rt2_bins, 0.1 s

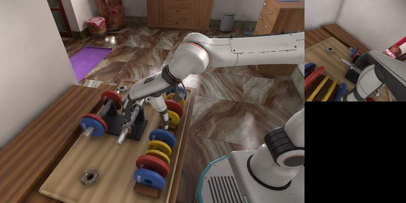R 579 -55 141, 2 0 -100, 95 -30 2, 121, tips 31 -5 177, 30 133 178, 6 142 178, -18 139 173, -40 139 150. Base. Camera 543 379 596, 2 -76 -65, -100 1 -4

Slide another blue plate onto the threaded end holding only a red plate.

0 116 130 125 129 129 126 29 128 128 128 128 128 128 128 128 128 128 128 128 128 128 128 128 128 128
